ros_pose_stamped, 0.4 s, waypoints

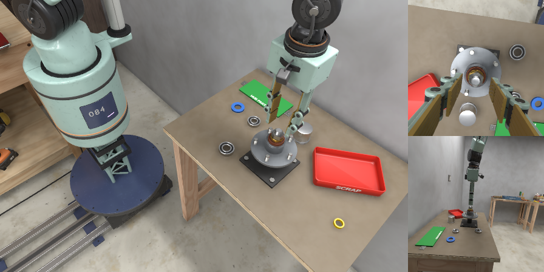R 674 313 200, 0 0 -100, -100 -2 0, 54. Base. Camera 947 -194 805, -48 40 -78, 65 76 0
pose: {position: {x: 0.6741, y: 0.3135, z: 0.1995}, orientation: {x: 0.714, y: -0.700, z: 0.002, w: 0.001}}
gripper: {position: 0.0537}
base: {forward: 0.0000, left: 0.0000, turn_left: 0.000}

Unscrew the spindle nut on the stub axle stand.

pose: {position: {x: 0.6742, y: 0.3138, z: 0.1735}, orientation: {x: 0.714, y: -0.700, z: 0.002, w: 0.001}}
gripper: {position: 0.0457}
base: {forward: 0.0000, left: -0.0002, turn_left: 0.000}
